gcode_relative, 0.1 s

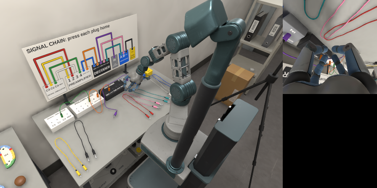R 528 -65 103, 31 36 -88, -29 92 27, 24, tips 0 -22 157, 21 0 157, 0 21 158, -22 0 157. Base. Camera -173 575 965, 48 -54 -70, -71 -70 6

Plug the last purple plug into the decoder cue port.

G91 G1 X-4.9 Y18.3 Z-0.7 A3.4 B7.1 C-1.7 S24.0
